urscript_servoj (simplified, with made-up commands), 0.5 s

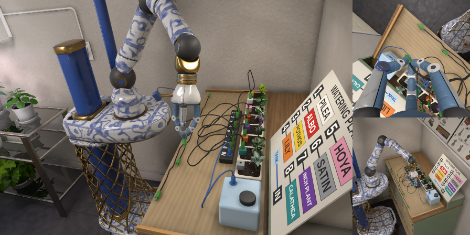R joints -20 29 -65 106 12 51 -143, 411 -292 232, -5 -32 -95, -12 94 -31, 3, tips 0 -15 147, 6 4 146, -4 4 145. Torso joints 582. Base. Camera 622 -910 661, -31 81 -50, 95 29 -11
servoj([-0.3567, 0.5002, -1.1415, 1.8488, 0.2178, 0.8971, -2.4973])
rq_move(250)
set_thumb([0.000, -0.015, 0.147])
set_index([0.006, 0.004, 0.146])
set_middle([-0.004, 0.004, 0.145])
set_torso([0.582])
set_base([0.000, 0.000, 0.0000])

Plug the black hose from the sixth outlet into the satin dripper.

servoj([0.0582, 0.7833, -0.7884, 1.1777, 0.4601, 1.4390, -2.7871])
rq_move(220)
set_thumb([0.000, 0.008, 0.134])
set_index([-0.020, -0.012, 0.125])
set_middle([0.019, -0.011, 0.126])
set_torso([0.581])
